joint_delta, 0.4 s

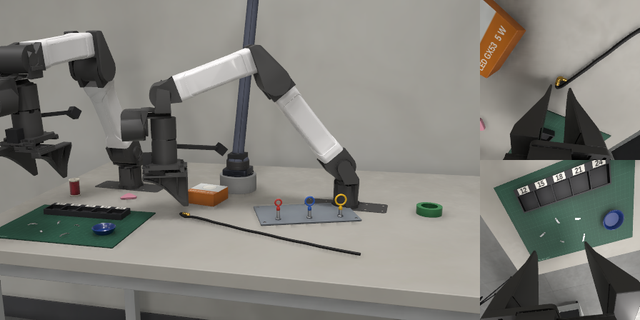R joints 0 28 68 86 89 1, 399 -297 127, -5 2 -100, 2 100 2, 75. L joints 62 39 71 70 92 -3, 249 -45 41, 3 1 -100, 91 42 3, 26. Camera 1313 450 403, -92 -31 -22, -32 95 -1

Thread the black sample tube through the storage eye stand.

L493465558443520645500
